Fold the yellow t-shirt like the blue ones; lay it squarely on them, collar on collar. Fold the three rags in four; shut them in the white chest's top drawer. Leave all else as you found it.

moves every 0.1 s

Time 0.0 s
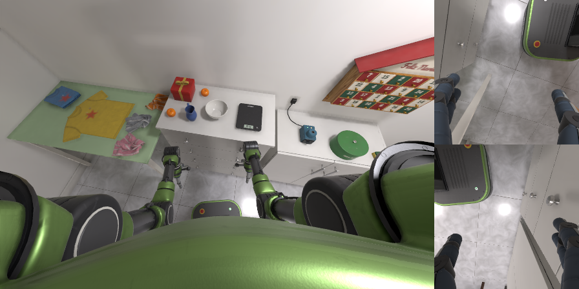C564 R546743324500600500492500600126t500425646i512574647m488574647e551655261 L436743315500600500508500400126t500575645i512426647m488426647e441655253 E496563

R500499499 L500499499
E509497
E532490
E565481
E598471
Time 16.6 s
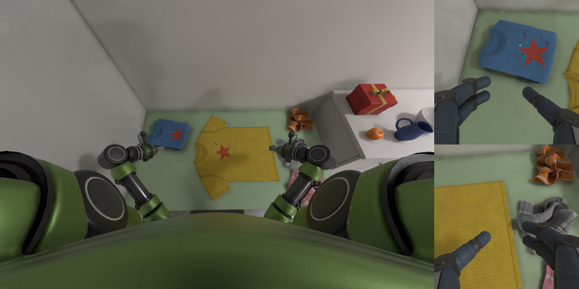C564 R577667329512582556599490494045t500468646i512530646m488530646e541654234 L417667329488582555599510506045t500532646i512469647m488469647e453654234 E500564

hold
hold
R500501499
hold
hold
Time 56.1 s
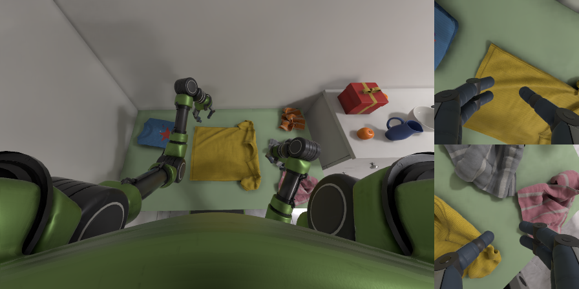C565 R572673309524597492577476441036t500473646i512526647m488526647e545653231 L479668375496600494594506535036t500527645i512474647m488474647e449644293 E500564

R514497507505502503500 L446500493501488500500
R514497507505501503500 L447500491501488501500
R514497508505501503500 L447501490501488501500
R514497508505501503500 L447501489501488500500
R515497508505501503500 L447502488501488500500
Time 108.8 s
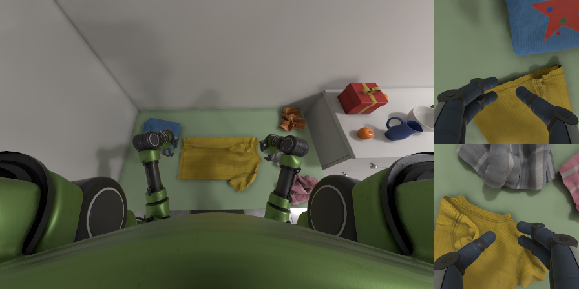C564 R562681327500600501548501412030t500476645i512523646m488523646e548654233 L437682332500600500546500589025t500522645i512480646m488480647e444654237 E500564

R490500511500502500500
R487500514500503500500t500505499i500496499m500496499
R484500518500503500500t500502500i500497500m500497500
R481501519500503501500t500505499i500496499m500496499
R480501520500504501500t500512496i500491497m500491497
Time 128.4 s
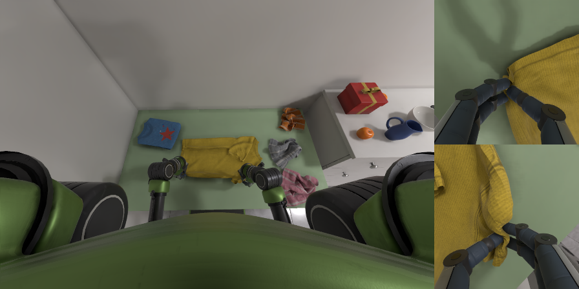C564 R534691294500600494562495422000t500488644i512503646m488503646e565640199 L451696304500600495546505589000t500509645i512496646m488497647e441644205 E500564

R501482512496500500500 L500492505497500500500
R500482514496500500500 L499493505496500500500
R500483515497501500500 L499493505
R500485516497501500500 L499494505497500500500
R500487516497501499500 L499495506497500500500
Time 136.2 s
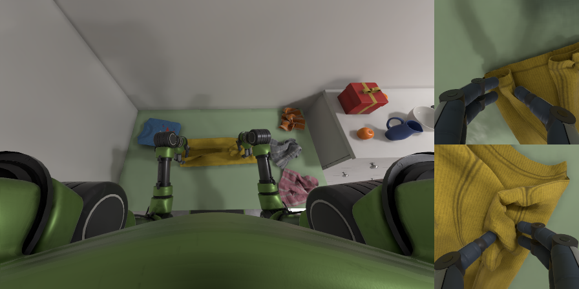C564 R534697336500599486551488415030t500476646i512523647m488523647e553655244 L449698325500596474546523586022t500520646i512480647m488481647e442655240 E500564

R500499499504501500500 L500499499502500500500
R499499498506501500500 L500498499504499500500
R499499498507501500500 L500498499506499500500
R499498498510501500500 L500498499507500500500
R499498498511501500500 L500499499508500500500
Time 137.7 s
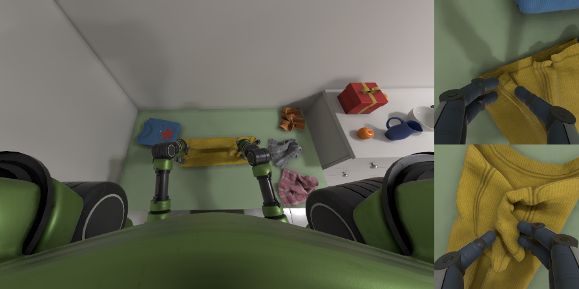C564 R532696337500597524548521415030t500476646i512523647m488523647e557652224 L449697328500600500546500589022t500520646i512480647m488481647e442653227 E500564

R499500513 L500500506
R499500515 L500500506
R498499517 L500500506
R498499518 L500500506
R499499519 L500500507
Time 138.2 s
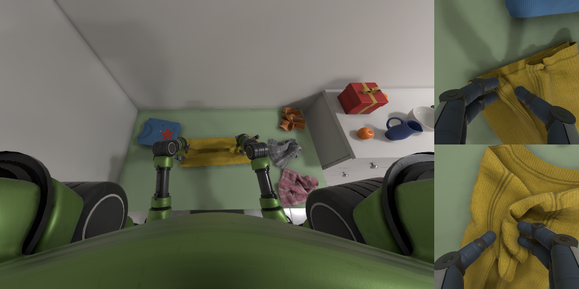C564 R532696345500597524548521415030t500476646i512523647m488523647e556653231 L449697331500600500546500589022t500520646i512480647m488481647e442653230 E500564

R499500519 L500500507
R499500519 L500500507
R499499519 L500500507
R500499517 L500500507
R500498515 L500499507
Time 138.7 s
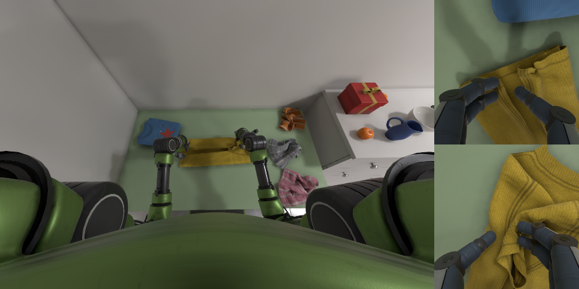C564 R531696353500597524548521415030t500476646i512523647m488523647e554655239 L449697335500600500546500589022t500520646i512480647m488481647e442654233 E500564

R500499509
L500499502
hold
hold
hold
hold
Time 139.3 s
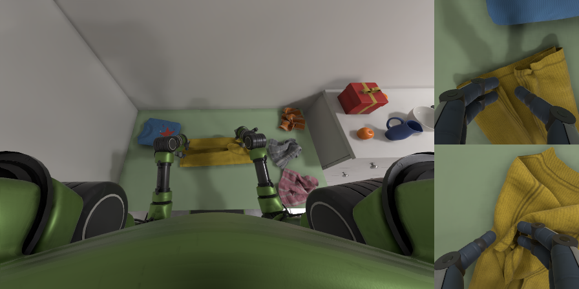C564 R531696355500597524548521415030t500476646i512523647m488523647e554655242 L449697336500600500546500589022t500520646i512480647m488481647e442654235 E500564

R500497504 L500497502
R500494508 L500494505
R500491510 L500491507
R500491509 L500490507
R500492506 L500491505
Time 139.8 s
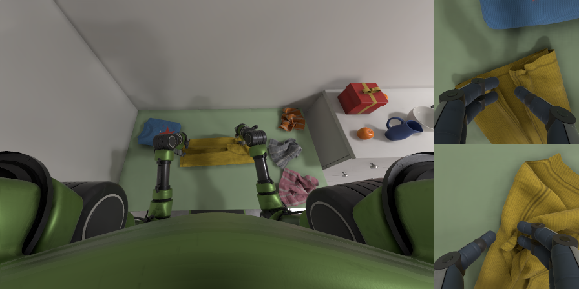C565 R531694358500597524548521415030t500476646i512523647m488523647e553655245 L449695338500600500546500589022t500520646i512480647m488481647e442655237 E500564

R501493504 L500493504
R504492501499499500500 L499494503500501500500
R509490499498497500500 L498492505500502500500
R516486497495495499500 L495488507500504500500
R522482495494494499500 L493485510500505500500
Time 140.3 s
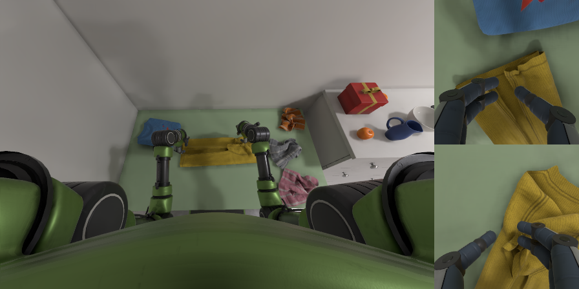C564 R534690359500598522550519416030t500476646i512523647m488523647e553655248 L449691341500600500548500588022t500520646i512480647m488481647e442655241 E500564

R527479492492493499500 L492482512500507500500
R530477490491492499500 L491481514500508500500
R532478488490492499500 L489481515500509500500
R533480487489492498500 L488482515500509500500
R533485486490491498500 L488485514500509500500
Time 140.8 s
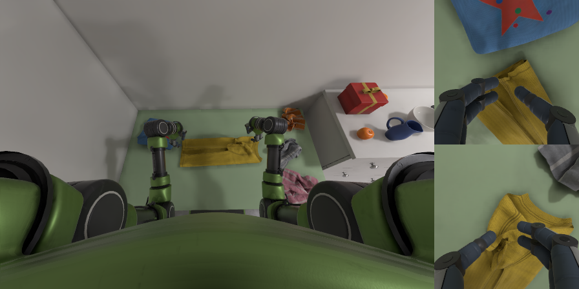C565 R547681354500600508560507420030t500476646i512523647m488523647e553655254 L444683347500600500558500581022t500520646i512480647m488481647e442655251 E500564

R533488485492490499500 L487487513500509500500
R532492482495489499500 L487489513500509500500
R532493481497488499500 L486489513500509500500
R532495478499488500500 L486490512500509500500
R532495476499488500500 L485491511500509500500
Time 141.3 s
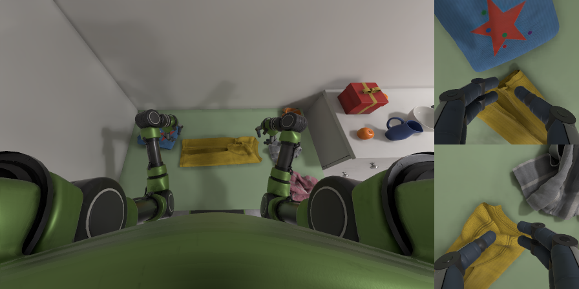C565 R562677346500600501573500432030t500476646i512523647m488523647e554655257 L438678353500600500569500572022t500520646i512480647m488481647e440654261 E500564

R532496474500487500500 L484492511500510500500
R531496474500487499500 L483493511501510500500
R529498474500488500500 L484495510500509500500
R525499476499490500500 L486496509500507500500
R519499480499492500500 L489497507500506501500
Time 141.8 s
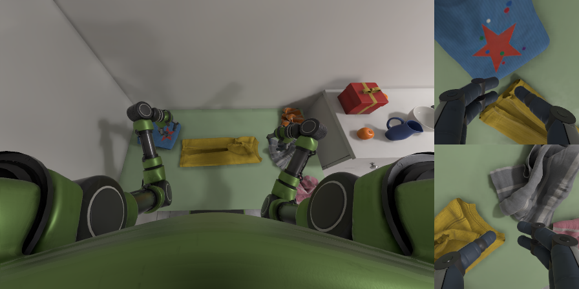C565 R576676335500600501585501447030t500476646i512523647m488523647e555655255 L431676358500600500579500562022t500520646i512480647m488481647e437653270 E500564

R514499485499494499500 L492498504
R508499491 L495499502500502500500
L498499500500501500500
R501499498500500500500
L500500499
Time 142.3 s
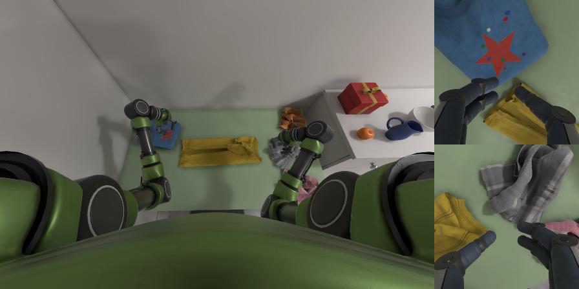C565 R579676332501600500587500451030t500476646i512523647m488523647e555655254 L429675360500600500581500559022t500520646i512480647m488481647e436652272 E500564

hold
R499500500t500496500i500503500m500504500 Lt500504500i500497500m500496500
R496501504500499500500t500495500i500505500m500505500 L502502496501501500500t500509500i500492500m500491500
R491503510i500504500 L504504493501503500500i500492500
R484505518499497501500 L507507488501505500500
R478507525499496501500 L509509484501506501500
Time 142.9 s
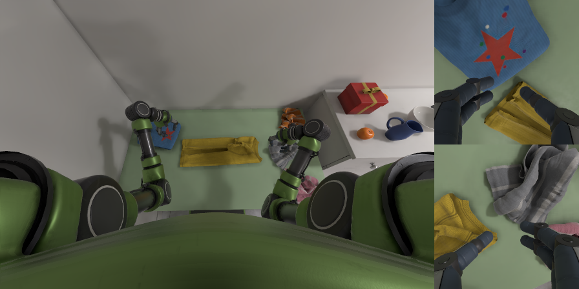C565 R577676334500600500588500452039t500472646i512527647m488527647e556655256 L430677358500600501582500557037t500528646i512474647m488473647e436653270 E500564

R472508531499495502500 L511513480501508501500
R467509533499494502500 L512514478502509501500
R463510533500494502500 L513514477502510501500
R460510531500494502500 L513513476502510501500
R459509529500494502500 L512512476502509501500
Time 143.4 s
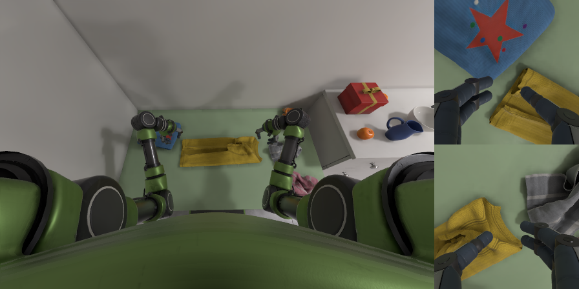C565 R562681349498600498592501460040t500471646i512528647m488528647e557654265 L435683348498600504590500544040t500529646i512472647m488472647e439655259 E500564

R457508527499493501500 L512512475501509501500
R455508525499494501500 L513512475501509501500
R454508524499494501500 L513512474502509500500
R452508522499494502500 L512511475502509500500
R451507519499494502500 L511509476502509500500
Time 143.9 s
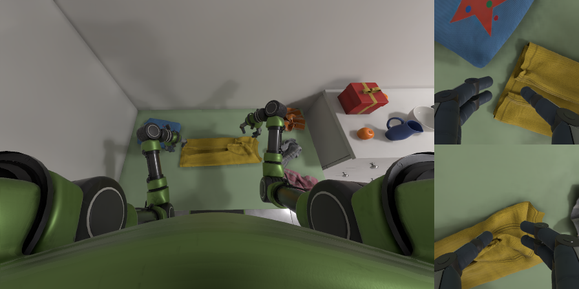C565 R542685361497600495595501470040t500471646i512528647m488528647e554652275 L441689338498600507595500531040t500529646i512472647m488472647e442655247 E500564

R450505514499494501500 L510506479502508500500
R450504510499494501500 L509503482502508500500
R449502506500494501500 L507501485501506500500
R449501504500494501500 L506499487501505500500
R448501502499494500500 L505498489500504500500
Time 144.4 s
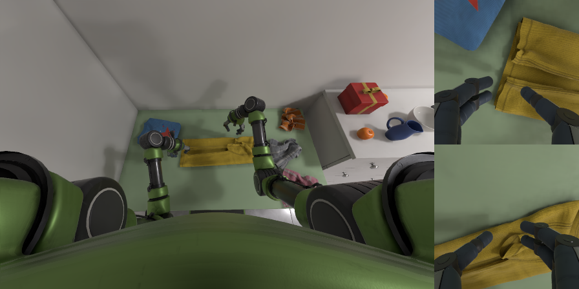C565 R519687366497600493598502479040t500471646i512528647m488528647e548649282 L445690330498600510598500521040t500529646i512472647m488472647e444655239 E500564

R447501502499494500500 L505498490500503500500
R447500501499495501500 L504498491501503500500
R447500501499495501500 L504497491501503500500
R448500500499495501500 L504497491501504500500
R448500499499494500500 L504498491501504500500
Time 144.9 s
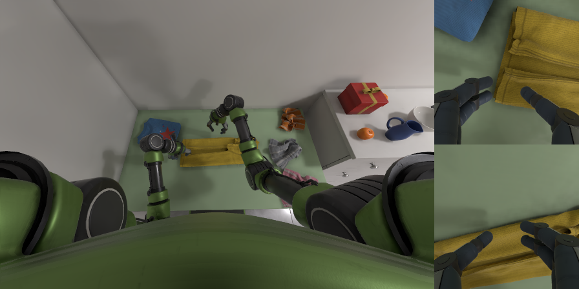C565 R495688367497599490599501487040t500471646i512528647m488528647e540646289 L447689326498599511599500515040t500529646i512472647m488472647e444654235 E500564

R449502496500494500500 L504500491501503500500
R450503494500494500500 L504501491501503500500
R450504490500495500500 L504503491500503500500
R451505486499495500500 L504504491500503500500
R451506483499495500500 L505505491501503500500
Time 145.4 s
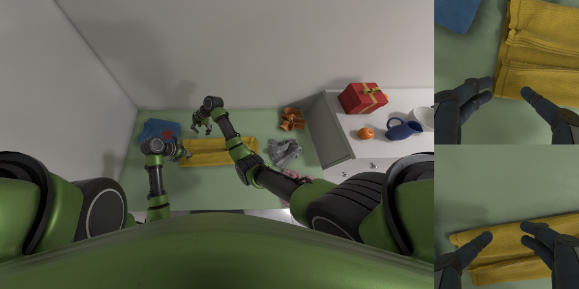C565 R472690364499599489600500496040t500471646i512528647m488528647e530641293 L449690323499599511599500510040t500529646i512472647m488472647e445654231 E500564

R452507480499495500500 L505505491501503500500
R456506480500495500500 L504505492501503500500
R461506480500496501500 L503505493501503500500
R470505484500497501500 L503505494
R479504488 L502504495
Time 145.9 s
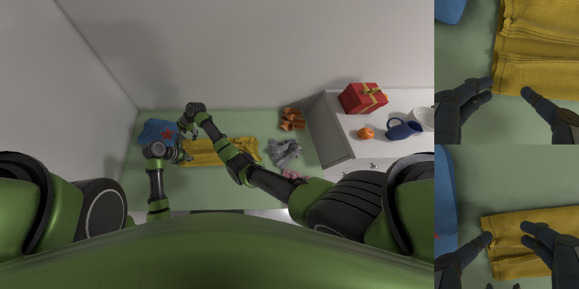C565 R453693356500599488600500503040t500471646i512528647m488528647e521638293 L450693320500599513600500506040t500529646i512472647m488472647e446653227 E500564

R489502493500498500500 L502502497500501500500
hold
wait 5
L501499499
hold
hold
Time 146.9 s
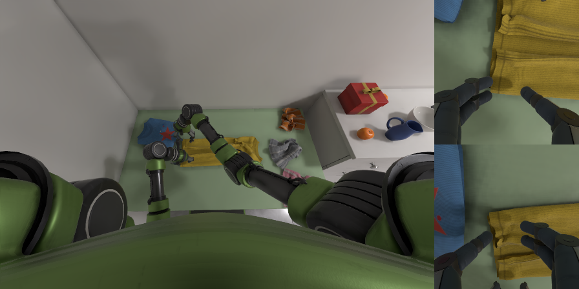C565 R450694354500599488600500505040t500471646i512528647m488528647e520638293 L451693319500599513600500505040t500529646i512472647m488472647e446653227 E500564

R505502498 L503503501
R508506498 L504507502
R508510498 L505511502
R505512499 L503512501
R503513499 L502512500
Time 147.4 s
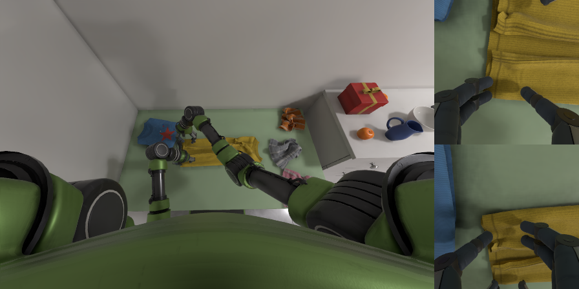C565 R452697354500599488600500505040t500471646i512528647m488528647e521639292 L452697320500599513600500505040t500529646i512472647m488472647e445653227 E500564

R502512499 L501512499
R501508498 L501508499
L501504499
hold
R501500499
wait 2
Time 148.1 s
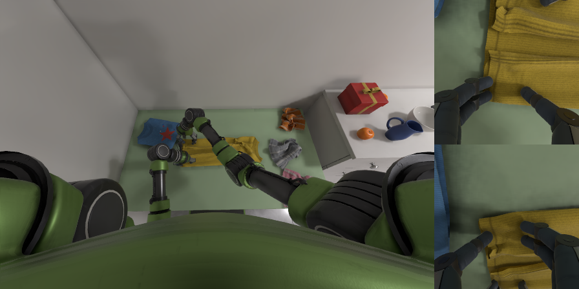C565 R452700354500599488600500505040t500471646i512528647m488528647e521639292 L452700320500599513600500505040t500529646i512472647m488472647e445652227 E500564

R501500499 L500500500
R501502499 L500501500
R501503499
R501503499 L501501499
R501503499
Ri500501500 L501501499
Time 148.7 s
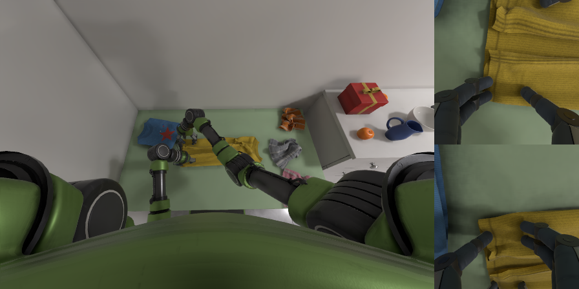C564 R452701354500599488600500505039t500471646i512527646m488528647e521639292 L452701320500599513600500505040t500529646i512472647m488472647e445653227 E500564

hold
Rt500499500 L500502500
Ri500501501
R501503498
L501501499m500499500
R501502499
hold
L501502500
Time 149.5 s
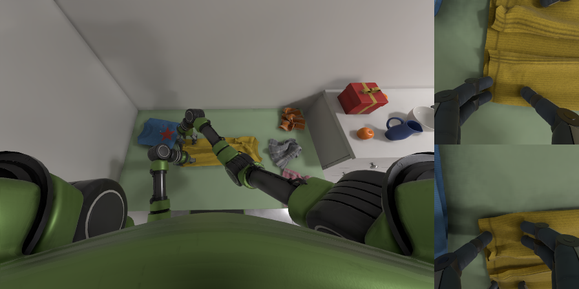C564 R452701354501599488600500505040t500471645i512528646m488527647e521639292 L452701321499599513600500505040t500529646i512472647m488472646e445653227 E500564

Lt500500499
R501503498
L500501499
Ri500502502 Lt500501500
hold
Rt500504500i500497501m500495500 Lt500497501i500504500m500503501
R501503499t500505500i500495500m500494500 Li500505500m500504501
Rt500505500i500494500 L501502499t500496501i500505500
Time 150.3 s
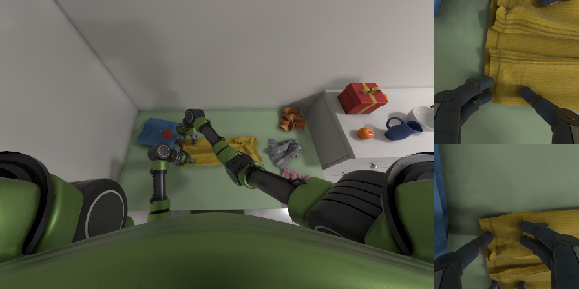C564 R452701354501599488600500505037t500472645i512527647m488526647e521639292 L452701321499599513600500505038t500528645i512474647m488473646e445653227 E500564

R501502499t500505500m500494500 Lt500495500i500505500m500505500
Rt500505500i500495500m500494500 Lt500494500i500505500m500505500
Rt500505500i500495500m500494500 L500502499t500494500i500505500m500505500
Rt500505500i500495500m500494499 Lt500494500i500505500
R501503498t500505500i500496500m500494499 Lt500494500i500505500m500504501
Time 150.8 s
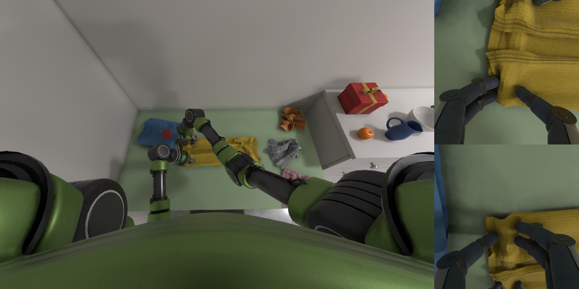C564 R452701354501599488600500505023t500479645i512520646m488518647e521639292 L452701321499599513600500505024t500521646i512481647m488479646e445653227 E500564

Rt500505500i500496501m500494500 Lt500494500i500505500m500504501
R501502498t500505500i500496501m500495500 Lt500494500i500506500m500504501
Rt500505500i500496501m500495500 Lt500494500i500506500m500505500
Rt500505500i500495500m500494499 Lt500494500i500506500m500505500
Rt500505500i500495500m500494500 Lt500493499i500506499m500505500
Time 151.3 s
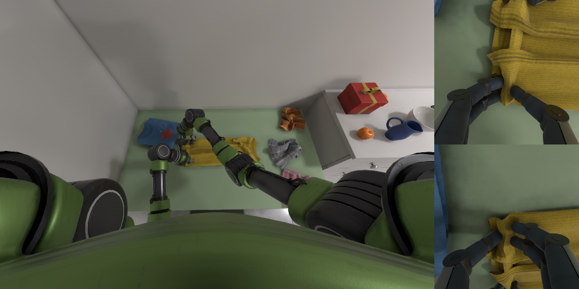C564 R452701354500599488600500505010t500486646i512514647m488511647e521639292 L452701321500599513600500505009t500513646i512488647m488485646e445653227 E500564

Rt500506500i500495500m500494500 Lt500493499i500506499m500504500
Rt500506499i500495500m500494499 Lt500498499i500506499m500505500
Rt500501499i500495500m500492499 Li500506499m500505500
Ri500494500m500494499 Li500507499m500505500
Rt500503499i500499499m500496498 Li500507499m500505500
Rt500511496i500494497m500492496 L501502499i500507499m500505500
Rt500518492i500490495m500487493 Li500503499m500501500
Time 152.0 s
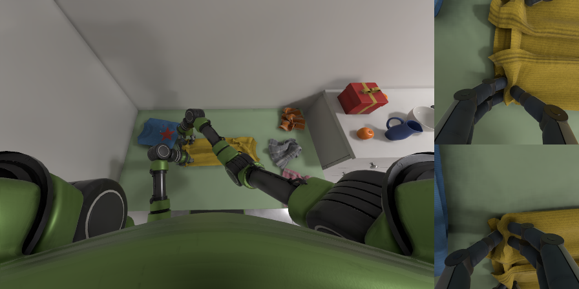C564 R452701354500599488600500505004t500487646i512510646m488508648e521639292 L452701321500599513600500505004t500513646i512493648m488491647e445653227 E500564

Rt500522489i500486493m500483491 Lt500489496i500508496m500506497
Ri500486494 Lt500482492i500514493m500512495
Lt500477489i500517491m500515493
Lt500478489
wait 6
R501498499 L501498499
R501494499499500501500 L501493499501500501500
R502487499498501502500 L502486500
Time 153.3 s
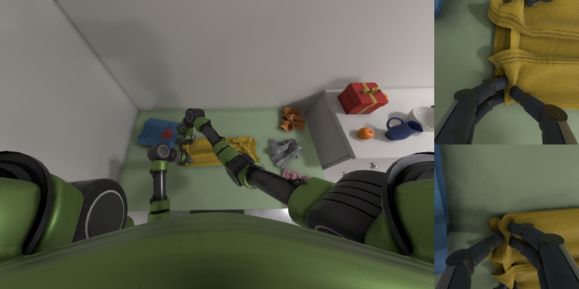C565 R453700354500599487600501505003t500489645i512509646m488508647e521639292 L452700320499599513600500505002t500512646i512493647m488492646e445652227 E500564

R503480500498501503500 L503480500502500502500
R505475500498500503500 L505476500502499503500
R506473500498500503500 L506473499502499503500
R509472500499500503500 L509472499501500503500
R511471501499500504500 L511472500501500503500
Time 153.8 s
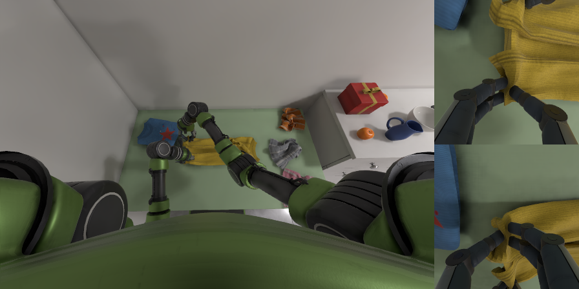C565 R455689354495599485600506504003t500489645i512509646m488507647e523640292 L454689321495599516600504506002t500512646i512493647m488492646e444653226 E500564

R514472501500500504500 L514472501500500504500
R516473500500501503500 L516473501500500504500
R519474500500501503500 L519474501500500503500
R520475500499501503500 L520475500500500503500
R521477500499500504500 L521477500500500503500
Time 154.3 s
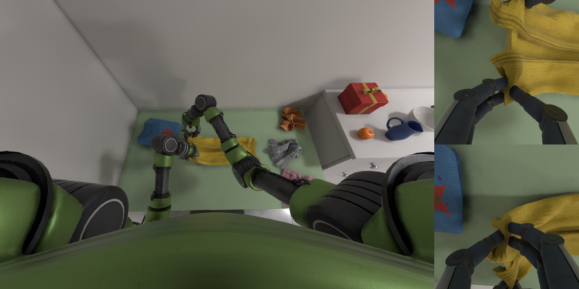C565 R462677355490598485599511503003t500489645i512509646m488507647e528642291 L461677321489598516599510506002t500512646i512493647m488492646e440654231 E500564

R522479500499500504500 L522479500500500503500
R523480501500500503500 L523480500500499503500
R524481501500500503500 L524481500500499503500
R525482500500500503500 L525482500500500503500
R526483500500500503500 L527482500500500503500
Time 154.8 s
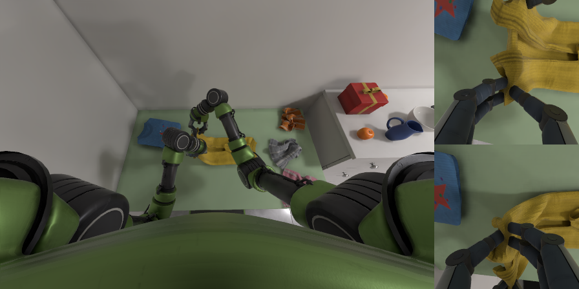C565 R472669355484598485599517503002t500489645i512509646m488507647e533644290 L472669322484598516599515507002t500511646i512493647m488492646e439655240 E500564

R528484500500501503500 L528484500500500503500
R529485500500501503500 L529485501500500503500
R529488500499501503500 L529488501500500503500
R529491500499500503500 L529490500500500503500
R529494500500500503500 L529494500
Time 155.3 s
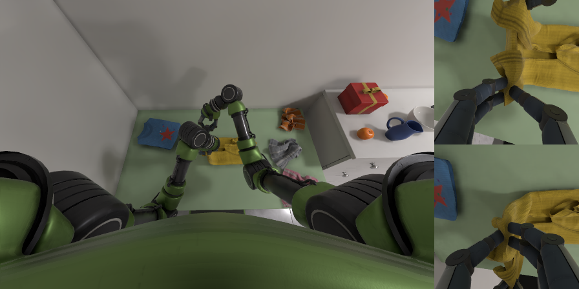C565 R484664355480597484598521502002t500489645i512509646m488507647e539645289 L483663322480597516598519507002t500511646i512493647m488492646e443655250 E500564

R529496500501501504500 L529496500500499502500
R530497500501501505500 L530497500
R529498500500501505500 L529498500501500501500
R520498500 L520498500
R510499499
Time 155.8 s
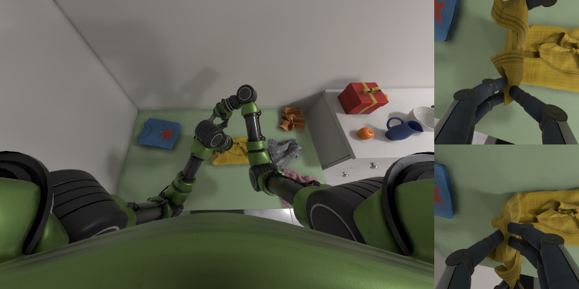C565 R496662356473595485596528501002t500489645i512509646m488507647e544647286 L495662323477596516597522508002t500511646i512493647m488492646e448655257 E500564

L502499499
hold
hold
hold
hold
R499500500 L499500499
